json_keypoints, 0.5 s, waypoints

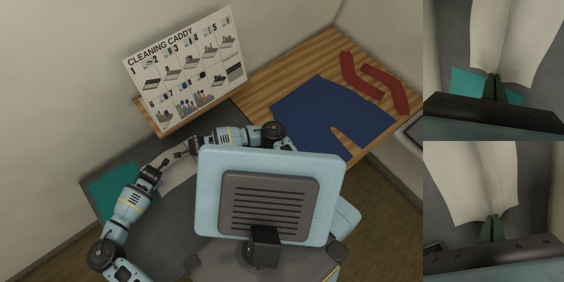R 587 -101 59, 30 -1 -95, 95 -1 30, 3. L 591 117 60, 29 0 -96, -96 1 -29, 2. Base. Camera 175 91 1210, 32 -24 -92, -60 -80 0
{"right": {"points": [550.6, -100.6, 173.7, 575.6, -101.3, 55.8, 597.5, -101.6, 62.7]}, "left": {"points": [556.0, 118.0, 175.1, 580.5, 117.6, 57.1, 601.9, 117.4, 63.6]}, "base": [0.0, 0.0, 0.000]}

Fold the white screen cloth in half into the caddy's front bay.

{"right": {"points": [527.3, -98.2, 216.7, 553.9, -99.0, 99.0, 578.3, -99.2, 107.3]}, "left": {"points": [530.0, 121.4, 217.9, 558.7, 121.6, 100.9, 578.1, 121.5, 107.5]}, "base": [-0.2, -0.2, 0.000]}
